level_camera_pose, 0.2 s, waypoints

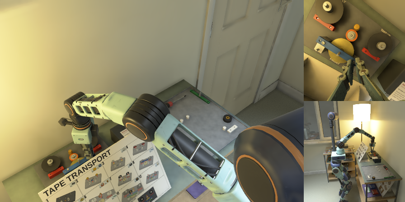R -252 956 683, -1 100 1, 3 -1 100, 9. Base. Camera 1056, 0 70 72, 100 0 0
R437739421499600501503499600009 B500500500

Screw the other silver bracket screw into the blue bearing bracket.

R437739421500600501520499598015
